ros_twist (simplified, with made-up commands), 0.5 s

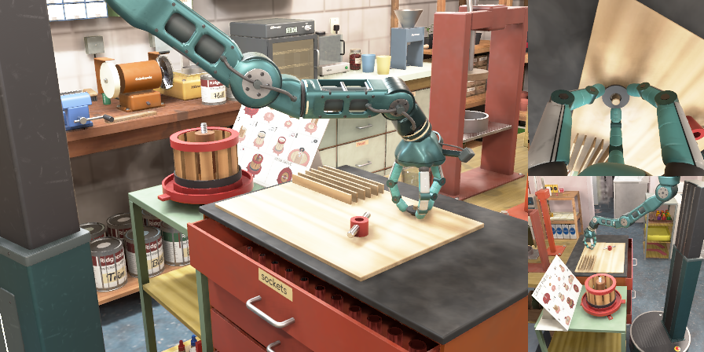R 522 -383 27, 0 0 -100, -93 37 0, 39, tips 0 -28 153, 24 14 153, -24 14 153. Base. Camera -541 -871 481, 73 61 -32, 63 -77 -4

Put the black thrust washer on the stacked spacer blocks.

twist: {linear: {x: 0.000, y: 0.006, z: 0.034}, angular: {x: 0.00, y: 0.00, z: 0.00}}
gripper: {position: 0.022}
thumb: {thumb_x: 0.000, thumb_y: 0.019, thumb_z: -0.006}
index: {index_x: -0.021, index_y: -0.012, index_z: -0.009}
middle: {middle_x: 0.024, middle_y: -0.013, middle_z: -0.009}
cmd_vel: {linear: {x: 0.000, y: 0.000}, angular: {z: 0.000}}
